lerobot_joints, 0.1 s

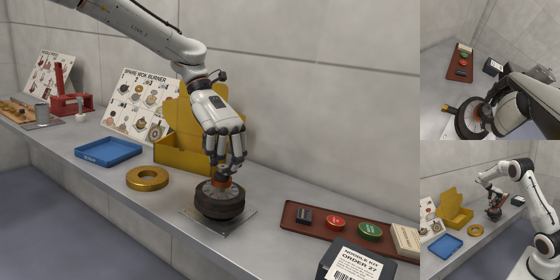R joints 23 36 81 -63 76 82, 622 -376 948, 1 0 -100, -29 -96 0, 37, tips 21 37 177, 33 95 178, 9 95 178, -14 57 94, -30 56 84. Torso joints 509. Camera -5 -717 1285, 80 49 -36, 54 -84 7
{"j1.pos": 22.7, "j2.pos": 36.2, "j3.pos": 80.7, "j4.pos": -62.7, "j5.pos": 76.4, "j6.pos": 81.8, "grip.pos": 27, "thumb_x.pos": 21.3, "thumb_y.pos": 37.3, "thumb_z.pos": 176.9, "index_x.pos": 33.5, "index_y.pos": 94.9, "index_z.pos": 178.1, "middle_x.pos": 9.1, "middle_y.pos": 95.3, "middle_z.pos": 177.7, "ring_x.pos": -13.7, "ring_y.pos": 56.9, "ring_z.pos": 93.5, "little_x.pos": -30.1, "little_y.pos": 55.6, "little_z.pos": 84.3, "t1.pos": 508.8}

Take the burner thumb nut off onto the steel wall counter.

{"j1.pos": 22.7, "j2.pos": 36.2, "j3.pos": 80.7, "j4.pos": -62.7, "j5.pos": 76.3, "j6.pos": 81.8, "grip.pos": 27, "thumb_x.pos": 21.7, "thumb_y.pos": 37.2, "thumb_z.pos": 176.9, "index_x.pos": 33.5, "index_y.pos": 94.9, "index_z.pos": 178.1, "middle_x.pos": 9.1, "middle_y.pos": 95.3, "middle_z.pos": 177.7, "ring_x.pos": -13.8, "ring_y.pos": 57.0, "ring_z.pos": 93.7, "little_x.pos": -29.7, "little_y.pos": 55.6, "little_z.pos": 84.3, "t1.pos": 508.8}
